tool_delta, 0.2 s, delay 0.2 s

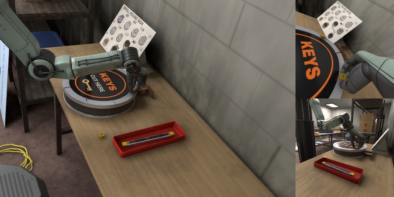R 57 806 1168, 0 100 0, 46 0 89, 17, tips 18 36 148, 31 74 150, 7 71 149, -13 52 67. Base. Camera 908, 9 59 80, 99 -16 0

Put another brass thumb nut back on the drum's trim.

R501500502500500563485t502512497i499494498m501495498r500500500 B500500500
